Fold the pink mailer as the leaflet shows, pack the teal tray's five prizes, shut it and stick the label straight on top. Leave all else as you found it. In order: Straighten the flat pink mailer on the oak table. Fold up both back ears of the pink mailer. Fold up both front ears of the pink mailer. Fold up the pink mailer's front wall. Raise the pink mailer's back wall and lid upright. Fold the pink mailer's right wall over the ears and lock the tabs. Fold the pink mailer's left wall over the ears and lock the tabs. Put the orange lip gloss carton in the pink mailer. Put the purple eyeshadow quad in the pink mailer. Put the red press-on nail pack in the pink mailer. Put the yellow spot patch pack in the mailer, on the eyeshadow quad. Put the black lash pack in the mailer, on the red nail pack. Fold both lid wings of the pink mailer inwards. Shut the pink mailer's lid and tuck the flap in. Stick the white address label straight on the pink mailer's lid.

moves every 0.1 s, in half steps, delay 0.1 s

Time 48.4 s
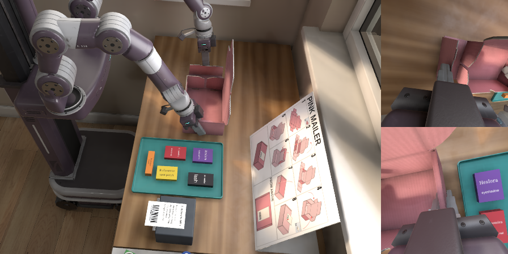C553 R521753435547588498495500400013e455646435 L525742510512597478494478403000e471635524

hold
hold
L498518504496500500500
L498536510
L500548518504500500500
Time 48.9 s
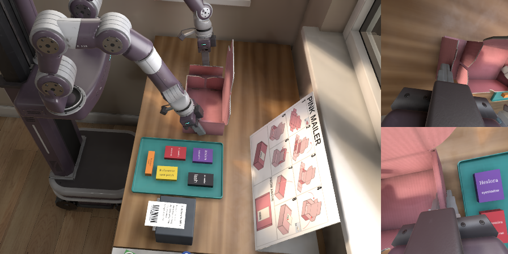C553 R521753436547588498495500400013e455646435 L525744510512596476494477403000e472637526

L500548524514500498500
L500544522524500498500
L500538514526500498500
L500526504522500496500
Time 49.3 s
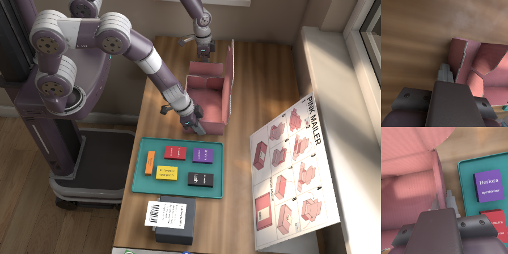C553 R521753436547588498495500400013e455646435 L525753515512598485494485401000e475641525

L498514496514500496500
L498506490508500498500
L498502486
L500496488498500500500
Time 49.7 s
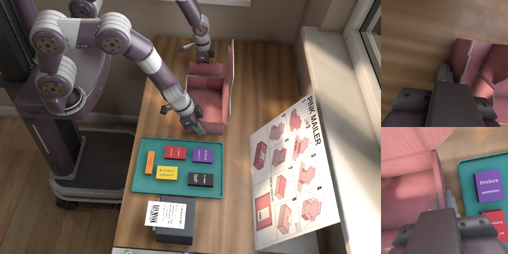C553 R521753436547588498495500400013e455646435 L525757514514599495493496400000e476643521

L500492488492500500500
L498486488486500502500
L496478488480500502500
L496470486474500502500
